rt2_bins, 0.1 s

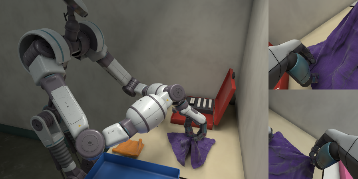R 762 -40 149, -1 -1 -100, 100 0 -1, 0, tips 22 54 151, 31 70 154, 6 67 153. L 751 166 20, 0 0 -100, -100 -1 0, 36, tips 22 -32 152, 30 -87 154, 6 -90 153. Base. Camera 805 -1062 802, -31 87 -38, 94 33 0

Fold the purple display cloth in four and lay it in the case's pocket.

0 128 128 128 128 128 128 255 128 128 128 128 128 128 128 128 128 128 128 128 128 128 128 151 128 128 128 128 127 127 128 127 128 128 128 128
